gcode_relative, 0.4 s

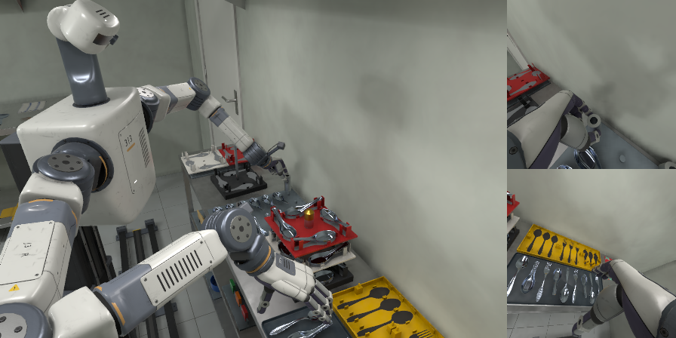R 489 -299 290, 0 0 -100, 100 0 0, 96, tips 15 -12 123, 21 106 124, 4 106 125, -13 107 122, -28 104 102. L 510 561 92, 49 -7 -87, -14 -99 0, 11, tips 15 -29 124, 15 -66 125, 7 -44 64, -10 -41 58, -22 -42 52. Base. Camera 464 -792 847, -6 88 -46, 100 4 -5

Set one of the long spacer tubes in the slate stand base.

T2 G91 G1 X-62.2 Y33.0 Z68.5 A0.0 B0.0 C0.0 S0.0
T2 M100 (middle) 0.0 -1.0 -0.7
T2 M100 (ring) -0.5 -2.5 -2.2
